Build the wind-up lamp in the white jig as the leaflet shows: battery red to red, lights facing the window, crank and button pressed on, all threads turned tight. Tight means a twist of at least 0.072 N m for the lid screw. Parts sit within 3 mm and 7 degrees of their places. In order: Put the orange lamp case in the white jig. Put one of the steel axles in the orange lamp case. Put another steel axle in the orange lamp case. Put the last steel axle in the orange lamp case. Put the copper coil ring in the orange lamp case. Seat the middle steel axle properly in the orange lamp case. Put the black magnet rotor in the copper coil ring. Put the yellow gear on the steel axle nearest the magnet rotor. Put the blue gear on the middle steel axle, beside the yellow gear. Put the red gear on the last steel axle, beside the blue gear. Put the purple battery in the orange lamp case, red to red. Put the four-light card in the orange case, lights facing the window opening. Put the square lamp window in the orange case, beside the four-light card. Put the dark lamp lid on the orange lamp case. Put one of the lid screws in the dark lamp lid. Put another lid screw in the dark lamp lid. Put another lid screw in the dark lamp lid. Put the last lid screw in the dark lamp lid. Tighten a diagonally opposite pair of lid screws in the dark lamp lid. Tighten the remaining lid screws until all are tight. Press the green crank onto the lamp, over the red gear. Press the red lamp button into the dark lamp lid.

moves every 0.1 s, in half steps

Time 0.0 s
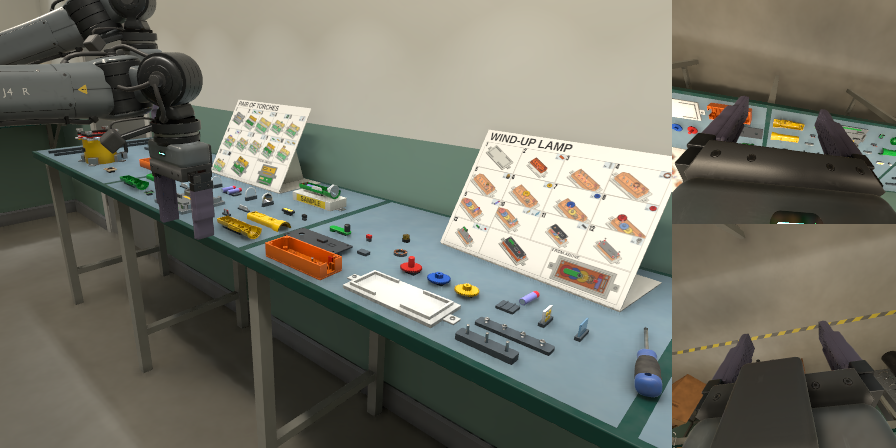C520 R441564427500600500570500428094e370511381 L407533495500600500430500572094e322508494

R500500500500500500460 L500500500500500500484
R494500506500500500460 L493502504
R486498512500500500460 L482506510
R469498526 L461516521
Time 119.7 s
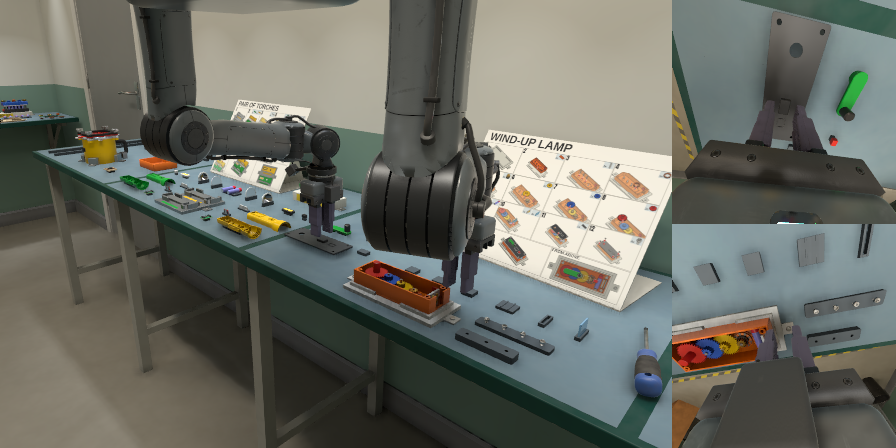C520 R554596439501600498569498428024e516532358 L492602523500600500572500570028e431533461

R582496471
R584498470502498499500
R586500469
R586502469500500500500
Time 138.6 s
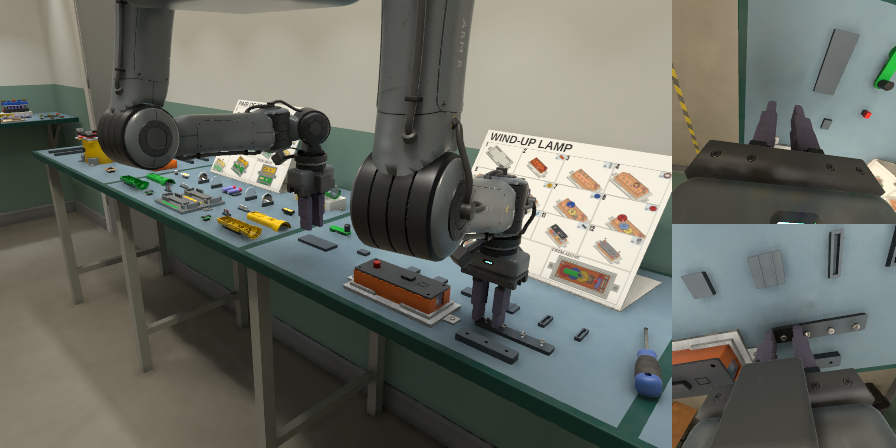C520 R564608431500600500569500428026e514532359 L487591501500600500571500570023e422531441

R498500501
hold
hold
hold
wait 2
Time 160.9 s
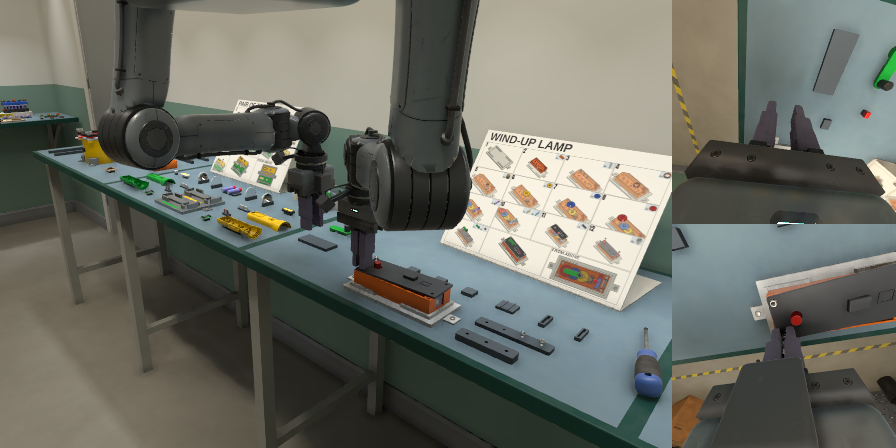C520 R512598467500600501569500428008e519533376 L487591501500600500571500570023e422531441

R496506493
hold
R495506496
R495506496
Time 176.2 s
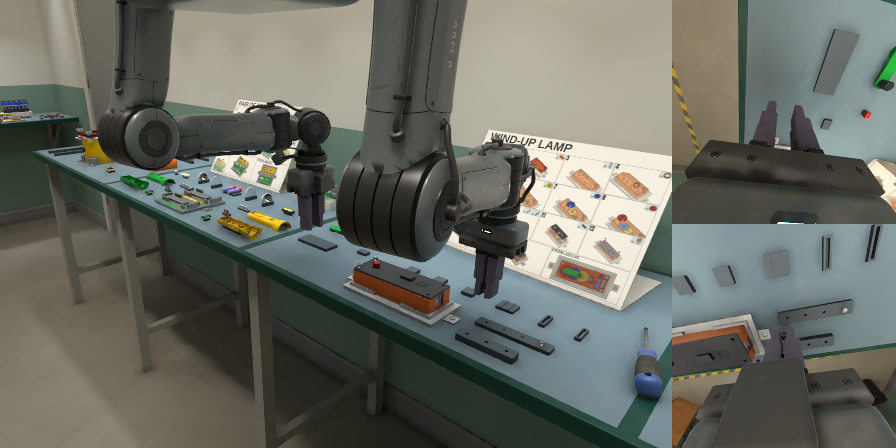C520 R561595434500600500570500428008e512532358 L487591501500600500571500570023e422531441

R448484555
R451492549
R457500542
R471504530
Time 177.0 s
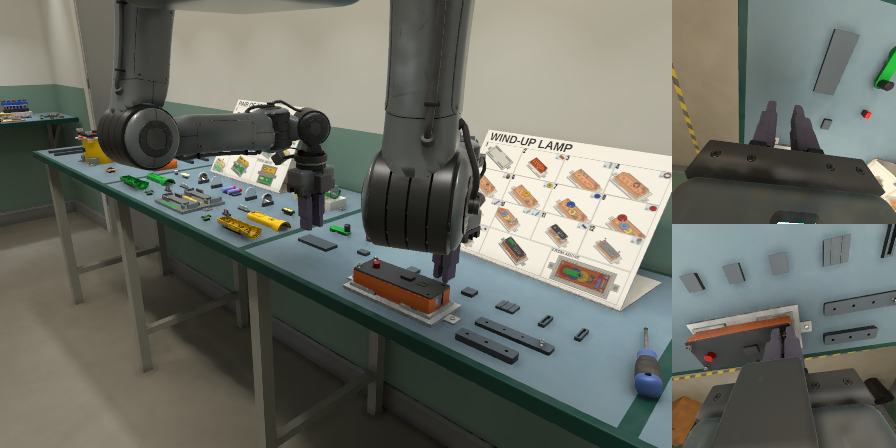C520 R548595447499600500570500428008e516533363 L487591501500600500571500570023e422531441

R500504500
hold
hold
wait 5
R501502502499500498500
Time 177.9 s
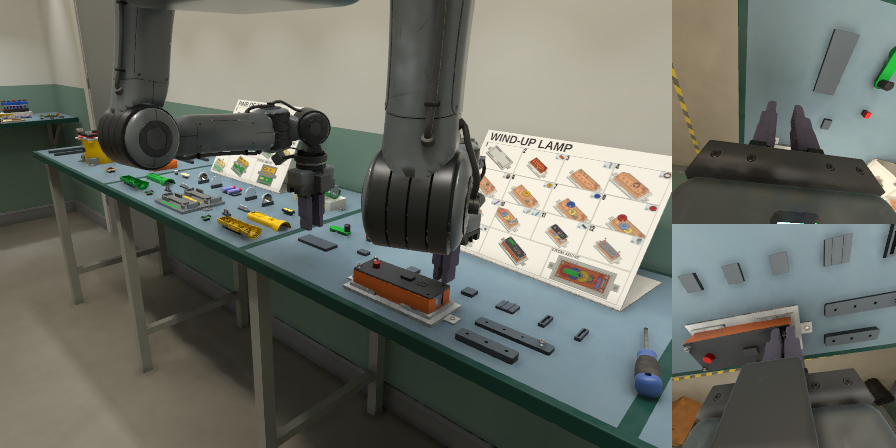C520 R548596447500600500570500428008e517533363 L487591501500600500571500570023e422531441

R501504502
R500504500
R499504498
R499506498
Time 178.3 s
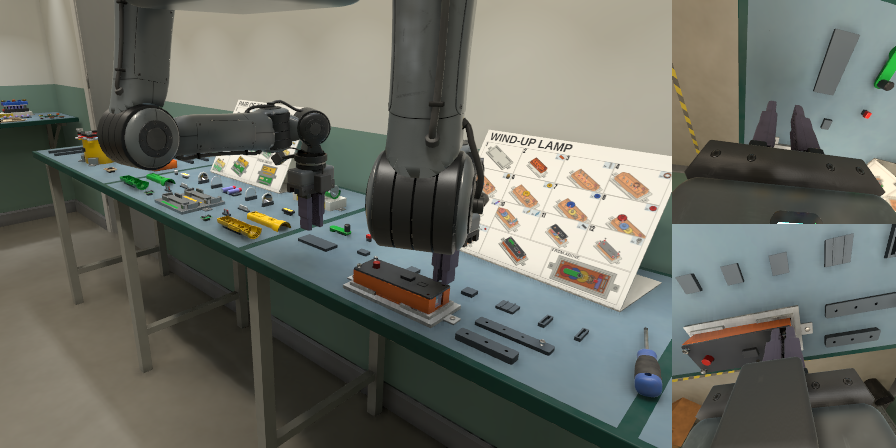C520 R548597447500600500570500428008e517533363 L487591501500600500571500570023e422531441

hold
R500502500
R499502498
hold
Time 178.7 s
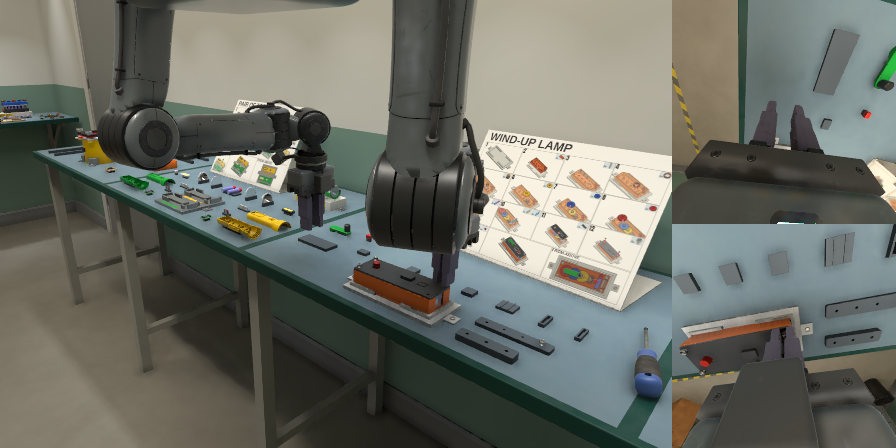C520 R548598447500600500570500428008e517533362 L487591501500600500571500570023e422531441

R498500496
hold
hold
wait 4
R500502500
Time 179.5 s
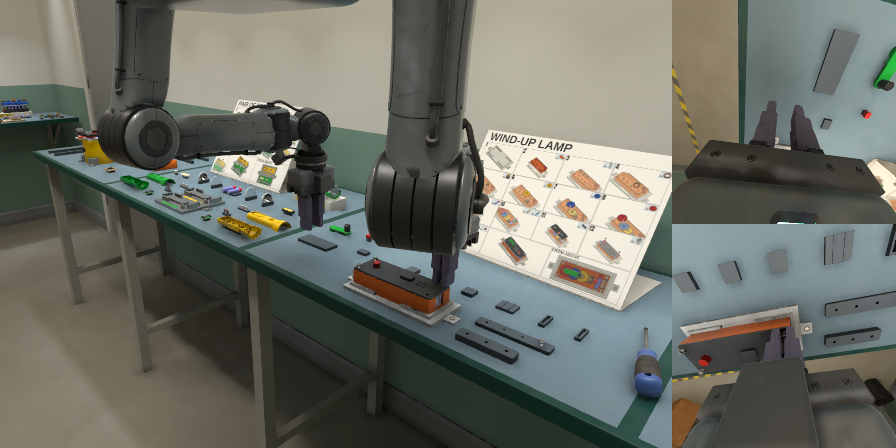C520 R547598447500600500570500428008e517533362 L487591501500600500571500570023e422531441

R500504500
R500506500
R500506500
R500504500
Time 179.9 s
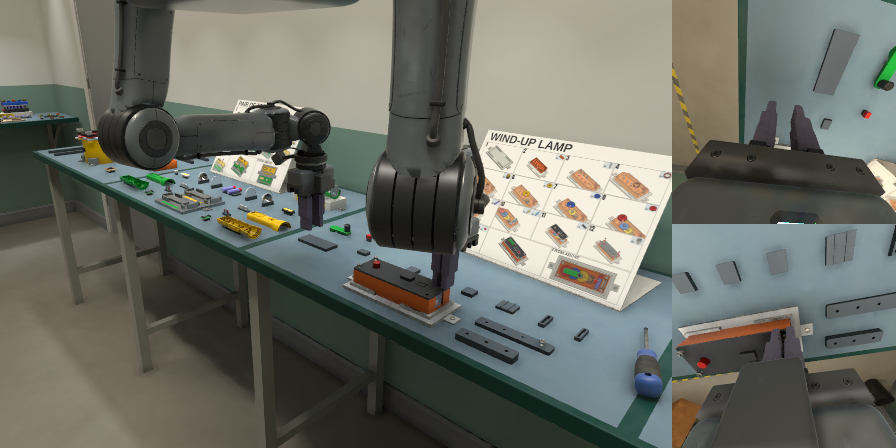C520 R547599447500600500570500428008e517533362 L487591501500600500571500570023e422531441

hold
hold
R500502500500500500510
R500502500500500500507
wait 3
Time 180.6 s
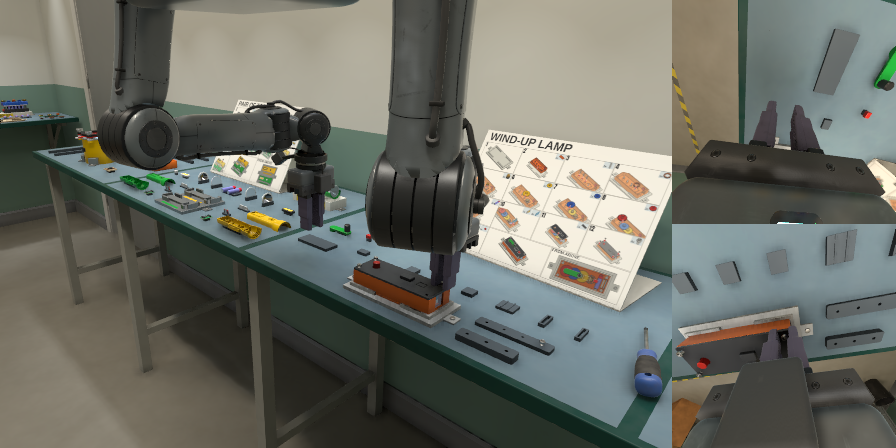C520 R547599447500600500570500428018e517533362 L487591501500600500571500570023e422531441

R500500500
hold
hold
hold
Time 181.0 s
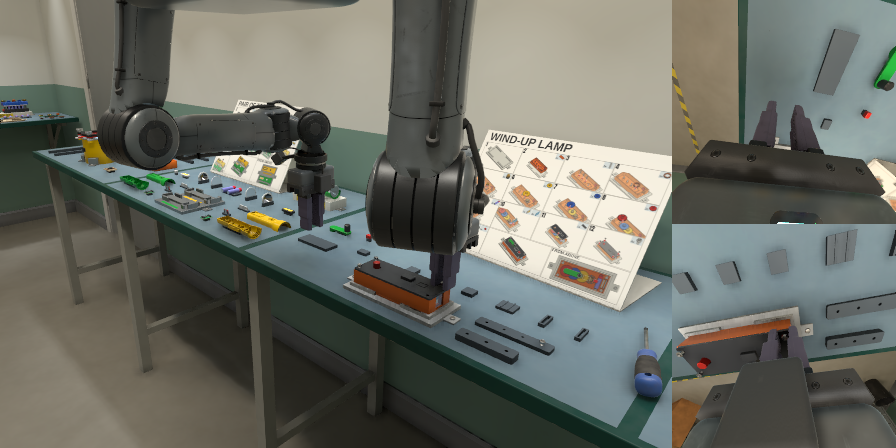C520 R547599447500600500570500428015e517533362 L487591501500600500571500570023e422531441

R500490500 L504496498500478500496
R500482500500496500511 L508494493500452500500
R506484494500476500500 L514494488500430500500
R511486487500454500500 L518496483500414500500
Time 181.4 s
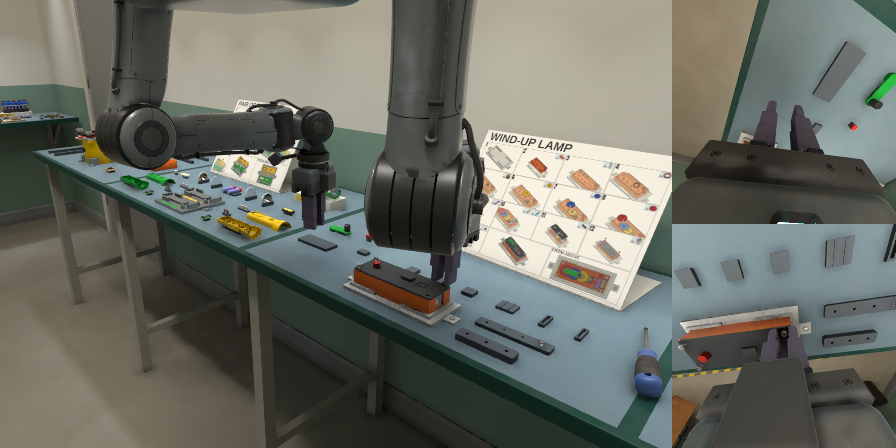C520 R548596446500600500575500434015e517533362 L489590500500600500544500590019e421531442

R523490479500430500500 L524496480500406500500
R529494473500412500500 L525496479500406500500
R531496469498406501500 L527498479500406500500
R531498469500406500500 L527500479500406500500
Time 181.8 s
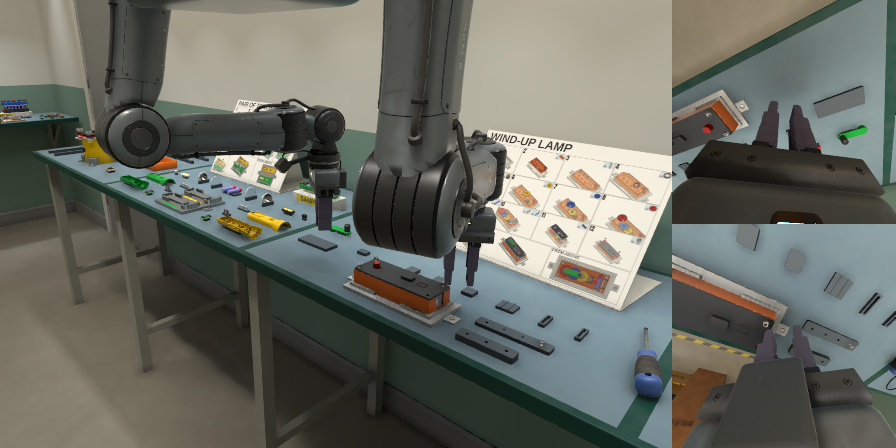C520 R554595441500600500600500491026e514533361 L494589495500600500473500596019e418531447

R531500469500404500500 L528500480500404500500
R530504468500404500500 L527500479500404500500
R531506469500404500500 L527500479500406500500
R531508469500404500500 L525500479499406498500
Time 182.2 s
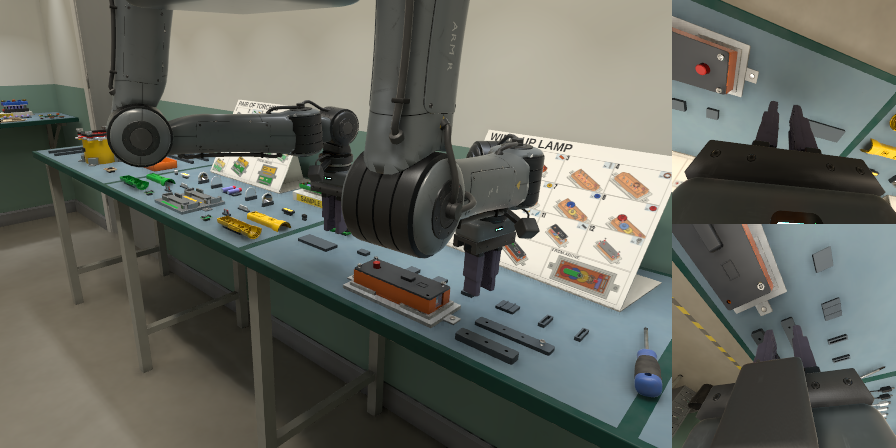C520 R561595434500600500580500561026e513533362 L500589491499600500415499553019e418532453

R531508469500406500500 L525502479499406498500
R531508469500406500500 L527502479500406500500
R531508469500404500500 L528502480500406500500
R532508471500404500500e521500500 L528502480500406500500
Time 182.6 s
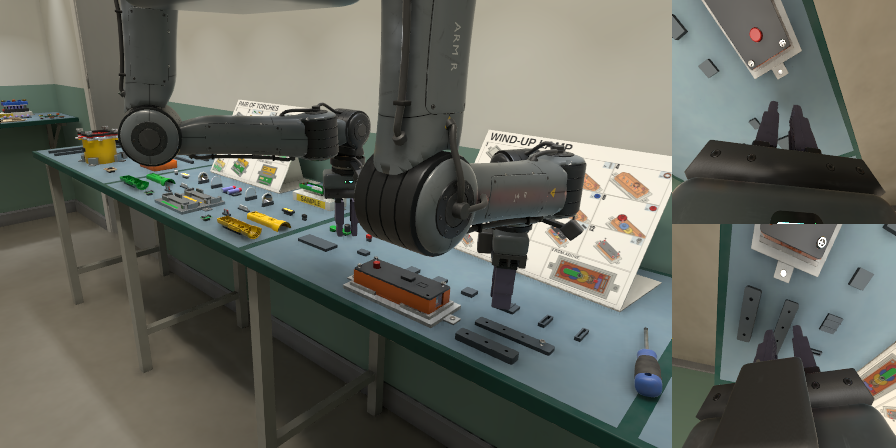C520 R567597428500600501527499596026e517533364 L505589487500600500400500492019e422532458

R531508469499404498500e514500492 L526502477500406500500
R529510469500404500500e511500487 L524504478500406500500
R529514470500404500500e516498484 L525504479500404500500
R529516470500406500500e524496478 L528504480500406500500
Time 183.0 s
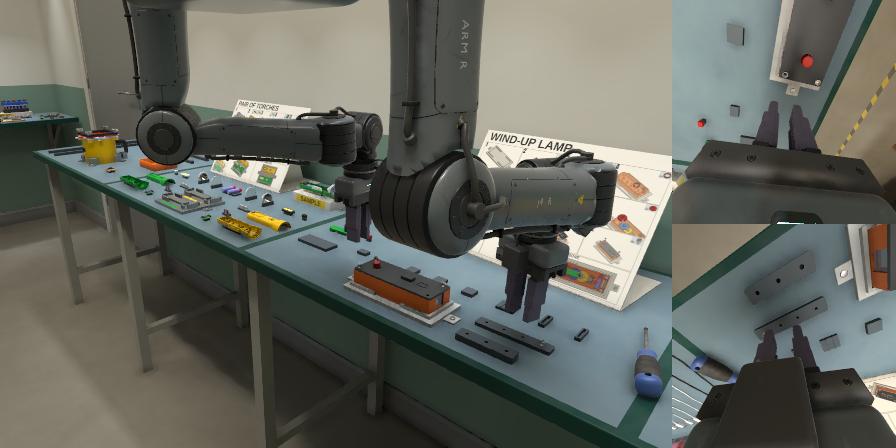C520 R574600420500600501447499585026e521533362 L512590482500600500438500421019e429533463

R529516470500404500500e536496474 L527506479498406501500
R525514475500406500500e545494469 L527506479500406500500
R518512483500422500500e546492471 L525506479500406500500
R509510491500442500500e540492474 L521508484500408500500e529500491
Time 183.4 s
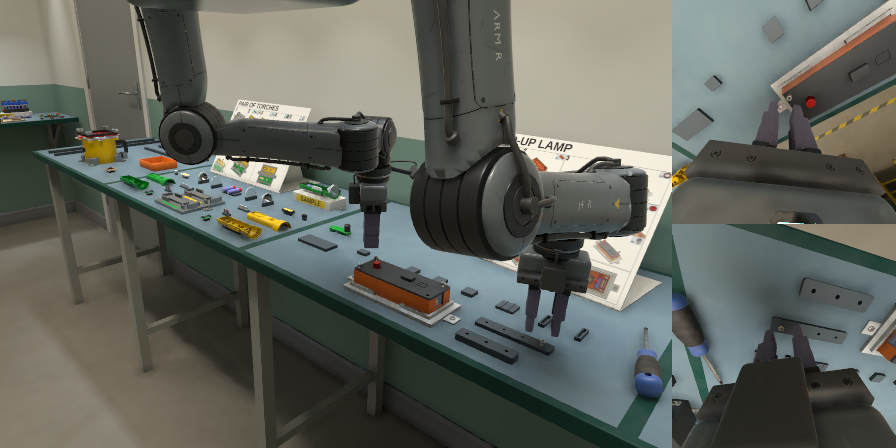C520 R580602415500600500407500538026e530531356 L517591477500600500498500400019e438533464

R503504496500470500500 L513508491500424500500e516500487
R499502498 L505508493500444500500e513500491
L502504499500470500500e509500495
R500500500500500500500 L502500499500490500500
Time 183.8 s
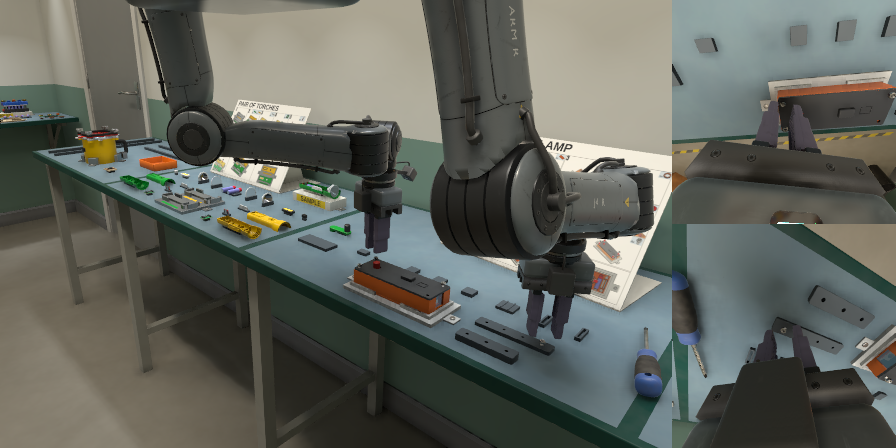C520 R580603414500600500402500519026e533531354 L520593475500600500548500413019e441533462

L500500500
hold
hold
hold
R500510500
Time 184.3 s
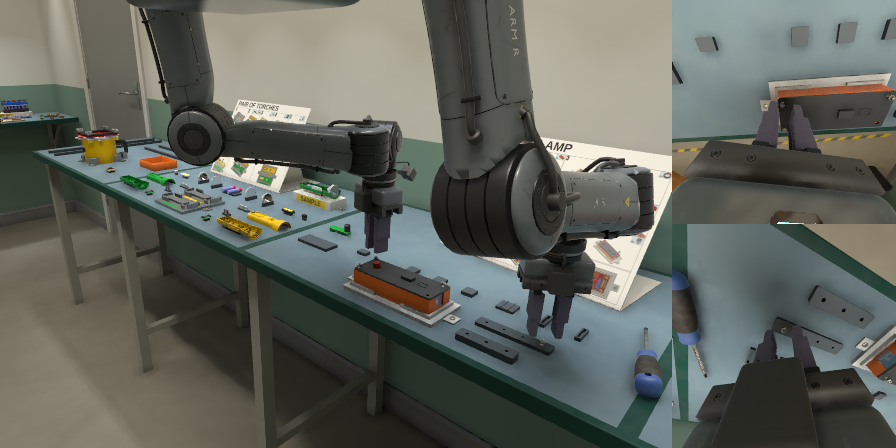C520 R580603414500600500402500519026e533531354 L520593475500600500549500413019e441533462

R500522500
R500524500
R500518500
hold
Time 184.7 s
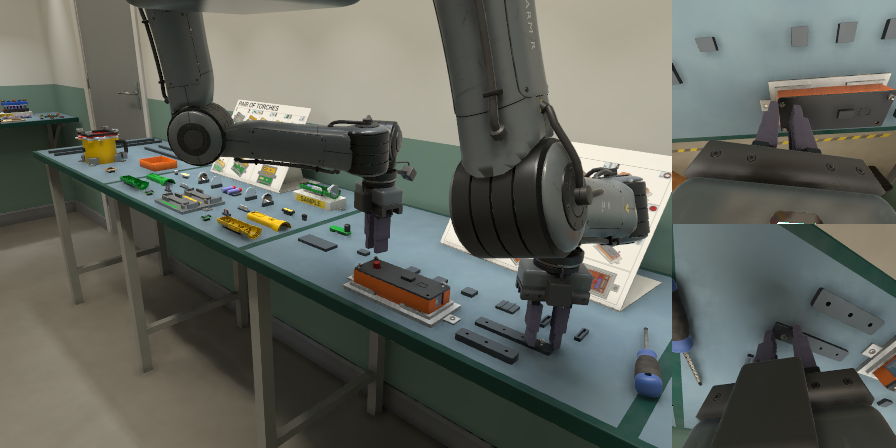C520 R580608414500600500402500519026e536530351 L520593475500600500549500413019e441533462

hold
R500500500
R500500500500500500474
hold
hold
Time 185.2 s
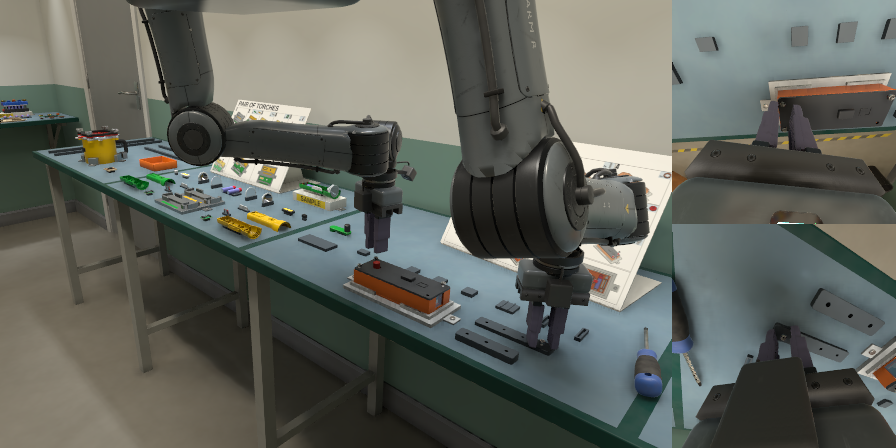C520 R580608414500600500402500519021e536530350 L520593475500600500549500413019e441533462

hold
hold
hold
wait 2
R500490500
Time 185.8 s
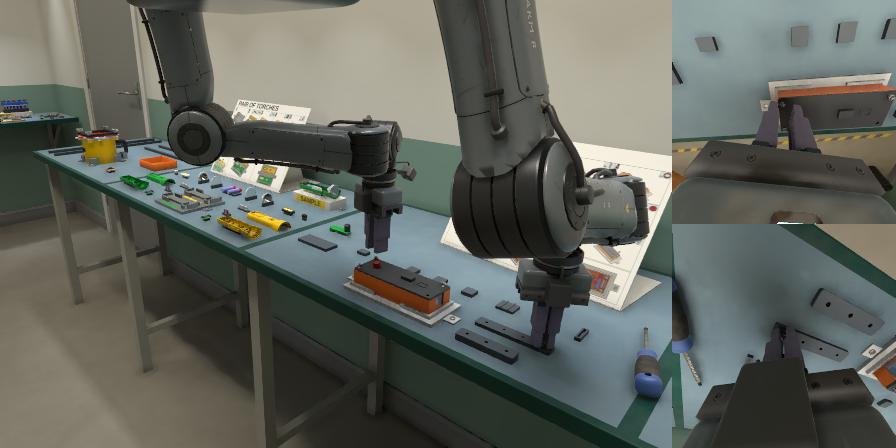C520 R580608414500600500402500519008e536530350 L520593475500600500549500413019e441533462

R498478501
R484474509
R466474521e457512530
R444464535500500500500e417516552
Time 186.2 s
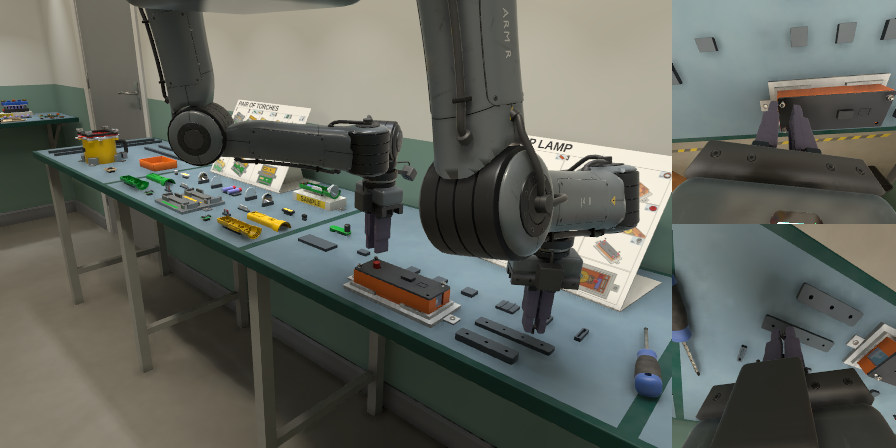C520 R577603416500600500402500519008e530531355 L520593475500600500549500413019e441533462

R425456545e387512564
R415464548e403504539
R415476548e443498508
R418480547
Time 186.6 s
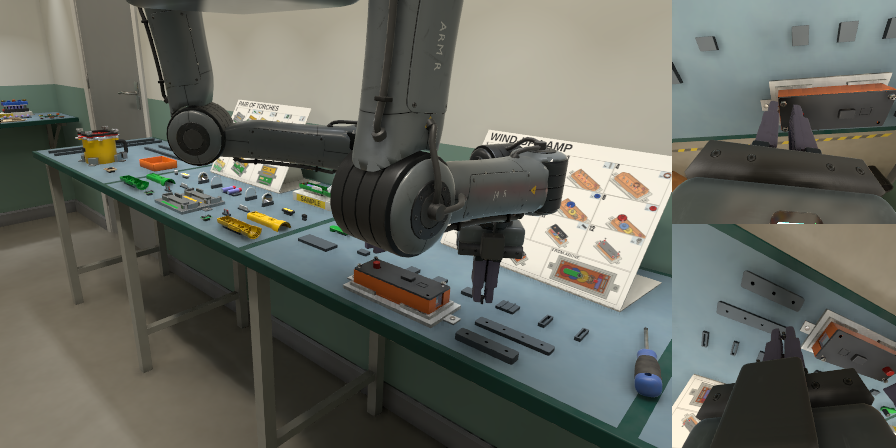C520 R556594428500600500402500519008e511533363 L520593475500600500549500413019e441533462

R419484548
R425494545
R436500537
R457502526
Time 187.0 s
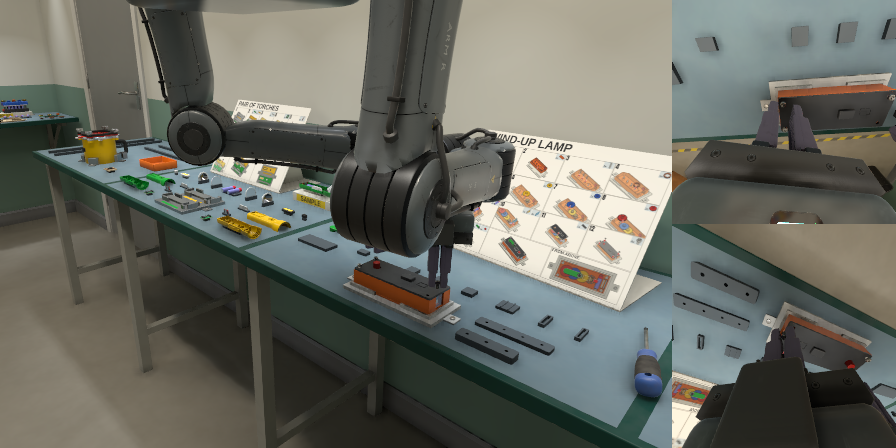C520 R542593436500600500402500519008e510532362 L520593475500600500549500413019e441533462

R475506516
R489512508
R498516501
R501510497
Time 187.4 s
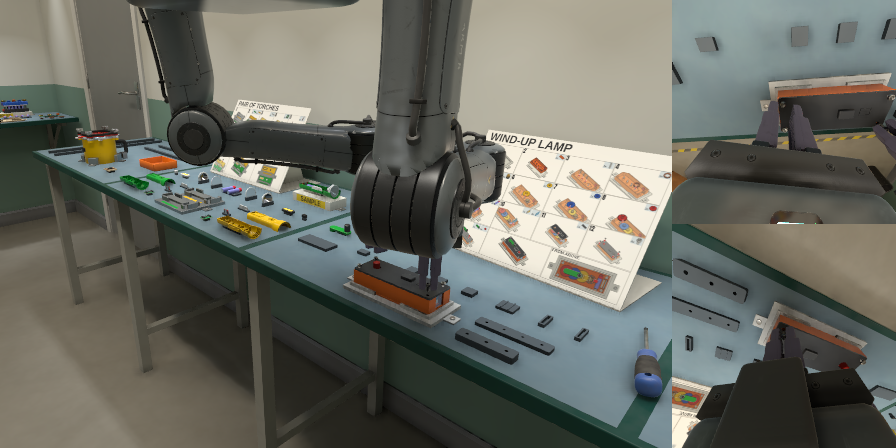C520 R539595438500600500402500519008e514533361 L520593475500600500549500413019e441533462

hold
hold
hold
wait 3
R500502500
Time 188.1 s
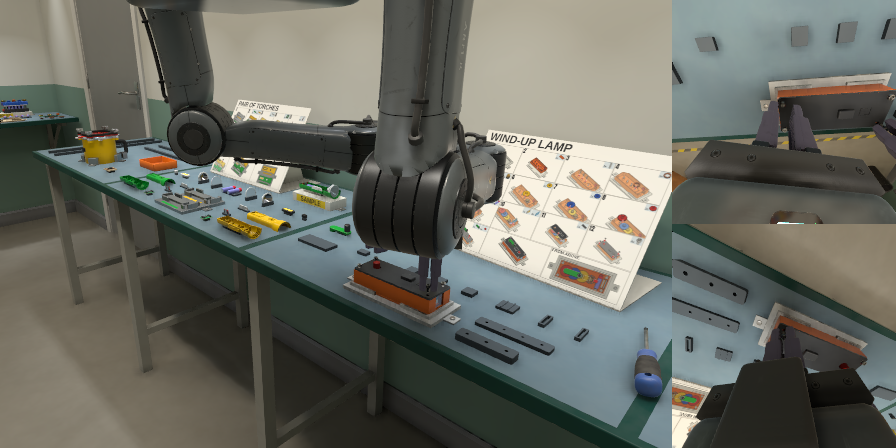C520 R539596438500600500402500519008e515533360 L520593475500600500549500413019e441533462

R500504500
R500504500
R500504500
R500504500
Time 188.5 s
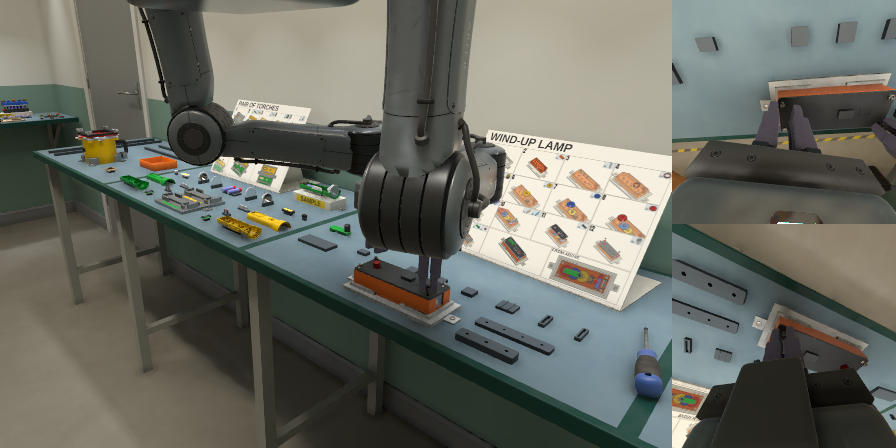C520 R539596438500600500402500519008e516533360 L520593475500600500549500413019e441533462

R500504500
R500506500
hold
R500504500
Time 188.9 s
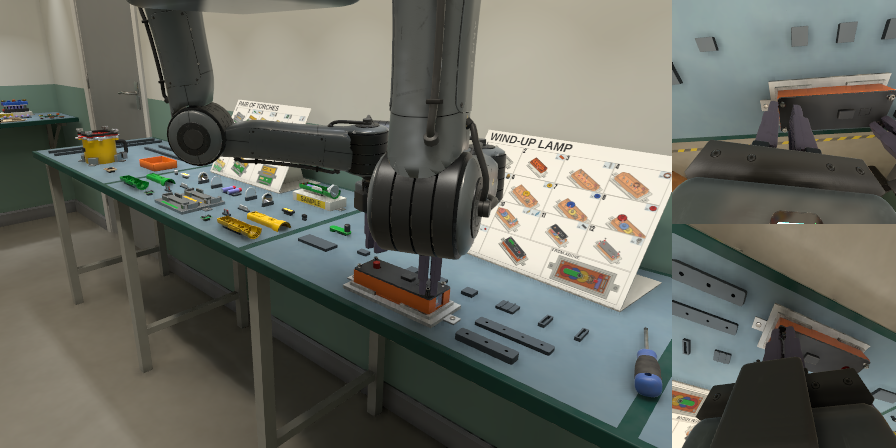C520 R539598438500600500402500519008e518533359 L520593475500600500549500413019e441533462

R500504500
R500506500
R500506500
R500504500
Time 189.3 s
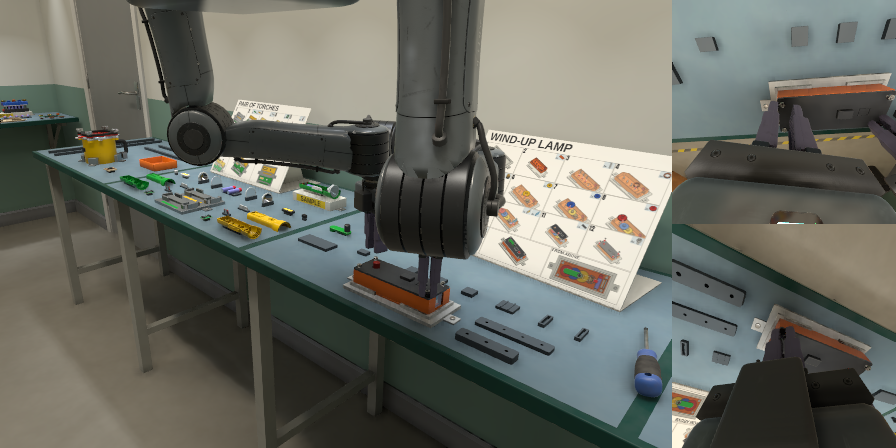C520 R539599438500600500402500519008e520533359 L520593475500600500549500413019e441533462

hold
hold
hold
hold
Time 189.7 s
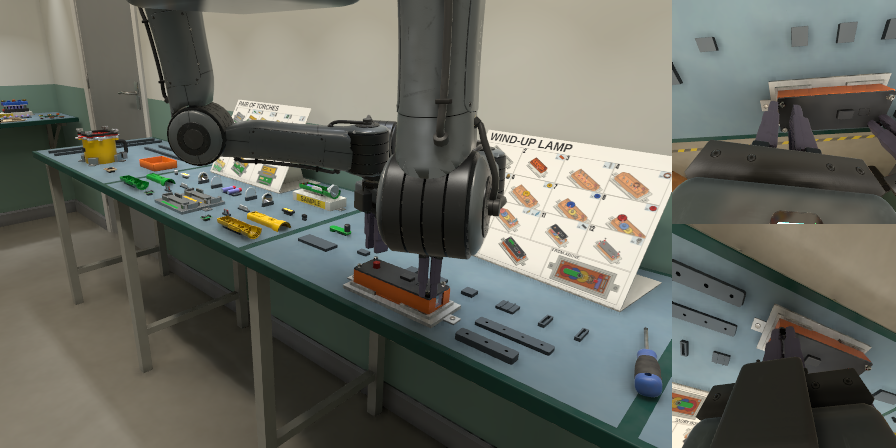C520 R539599438500600500402500519008e520533359 L520593475500600500549500413019e441533462

hold
hold
hold
hold
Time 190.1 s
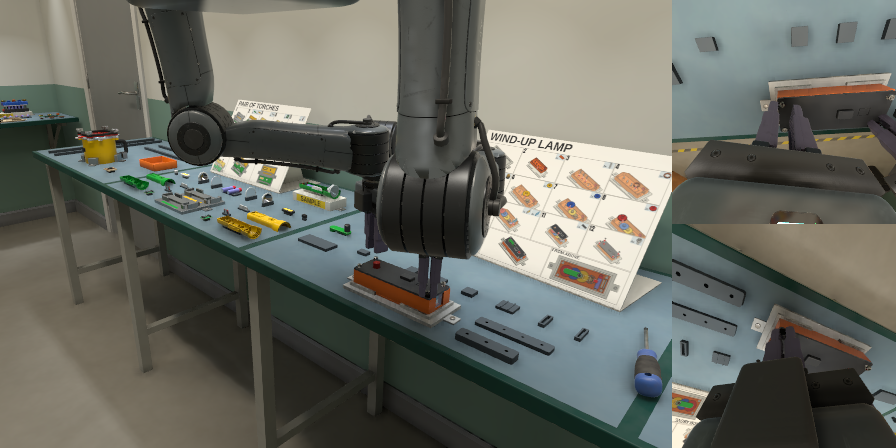C520 R539599438500600500402500519008e520533359 L520593475500600500549500413019e441533462

hold
hold
hold
hold
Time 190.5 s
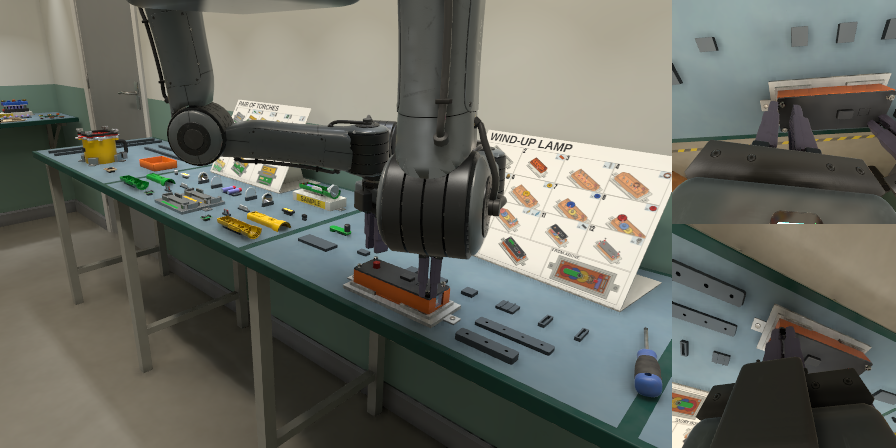C520 R539599438500600500402500519008e520533359 L520593475500600500549500413019e441533462

L499508503
L500518504
L499522503
L498518501
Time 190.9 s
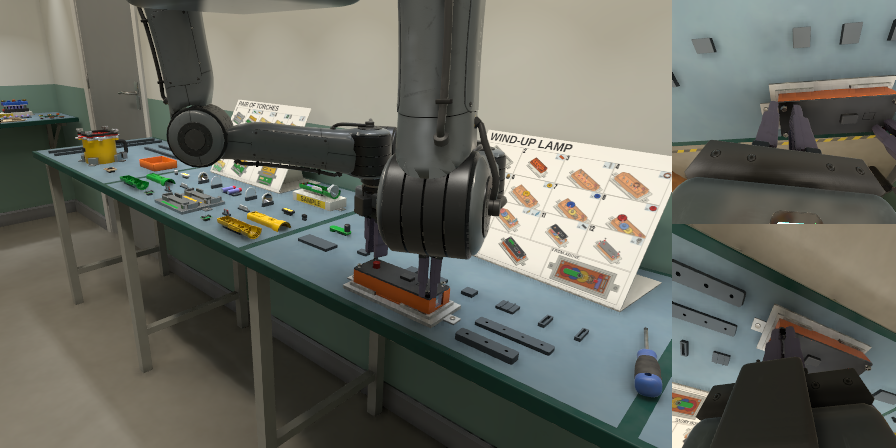C520 R539599438500600500402500519008e520533359 L520596476500600500549500413019e442533456

L497514499
L500510500500500500481
hold
hold
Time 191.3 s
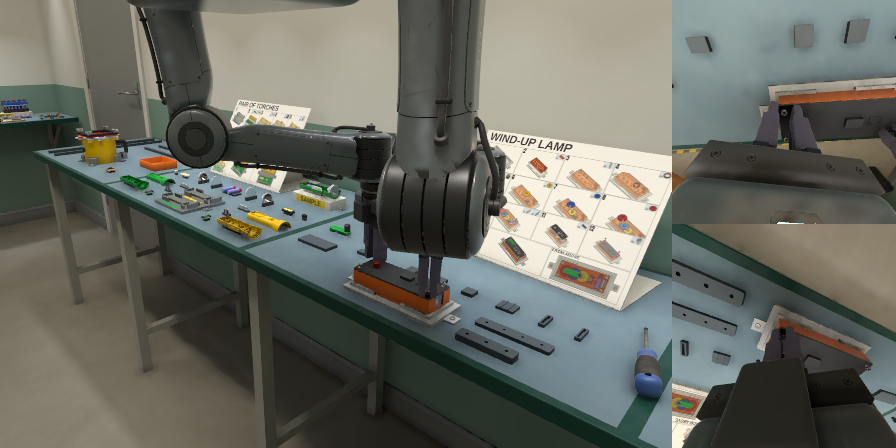C520 R539599438500600500402500519008e520533359 L520598476500600499549500413019e443533453

hold
hold
L500500500
R502502499500508500500 L500500500500508500500
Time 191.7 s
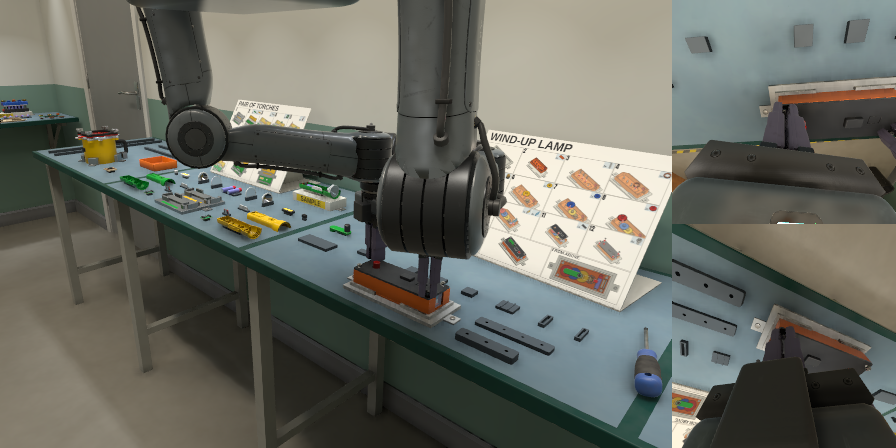C520 R539599438500600500402500519008e520533359 L520598476500600500549500413008e443533453

R502502499500550500500 L500500500500550500500
R500502500500594500500 L500500500500594500500
R497502499500614500500 L500500500500612500500
R499502498500618500500 L500500500500616500500
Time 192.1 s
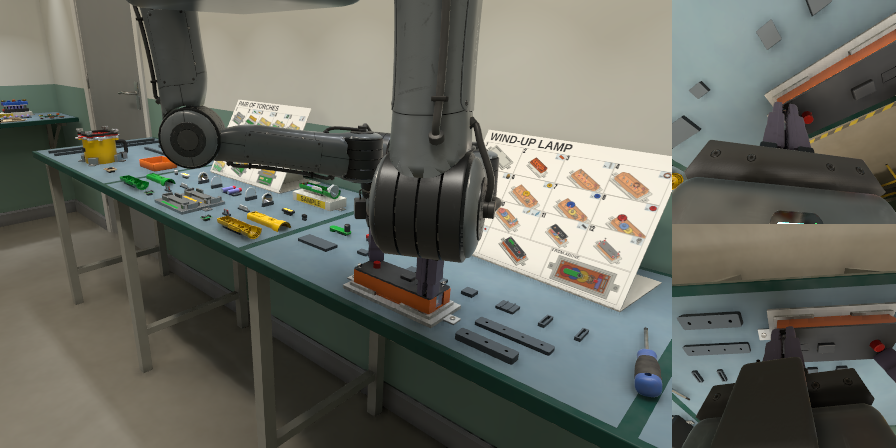C520 R539599438500600500429500571008e517532356 L520598476500600500491500400008e439533455

R500502500500616500500 L499500498500616500500
R500502500500616500500 L499500498499616498500
R498502501500618500500 L500500500499616498500
R498502501500618500500 L500500500500614500500
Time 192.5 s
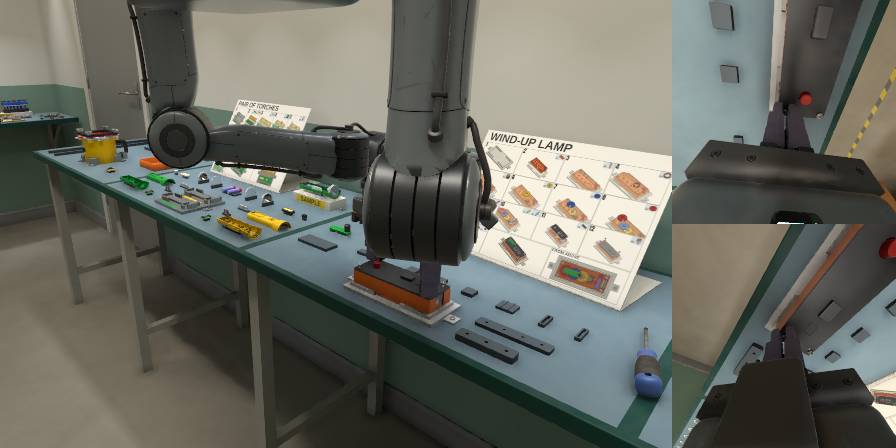C520 R539599438500600500500500600008e516531353 L520599476500600500423500436008e434533456

R498502501500616500500 L500500500500614500500
R498502501500618500500 L500500500500616500500
R498500501500618500500 L499500498500616500500
R498500501500618500500 L499500498500614500500
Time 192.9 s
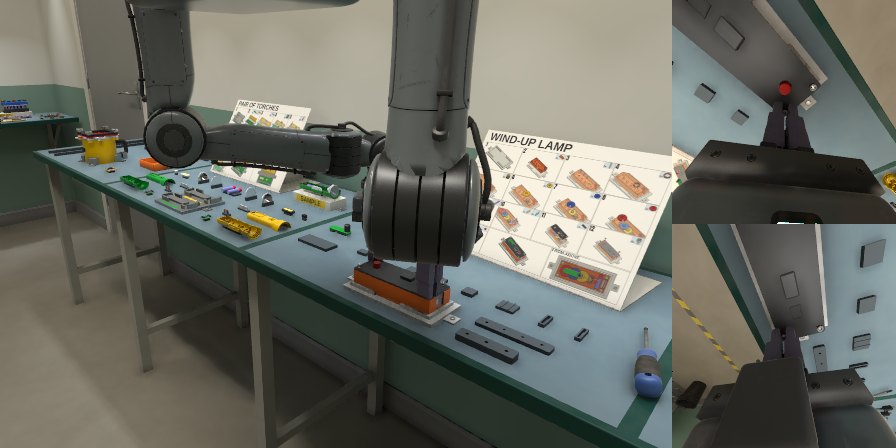C520 R539599438501600500585500553008e515531352 L520599476500600500405500531008e432533457

R500500500500616500500 L498500501500614500500
R500500500500616500500 L498500501498616501500
R500500500500616500500 L498500501498616501500
R500500500500614500500 L500500500500614500500
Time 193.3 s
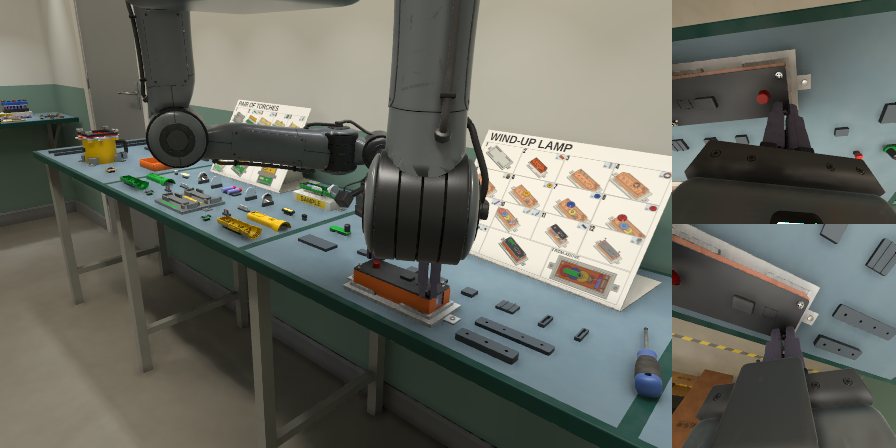C520 R539599438500600500594500467008e515532353 L520599476500600500465500594008e432533458

R499500498500614500500e497504524 L500500500500614500500
R500500500500616500500 L498500501500616500500
R500500500500616500500 L498500501500616500500e524500519
R500500500498614501500 L498500501500614500500
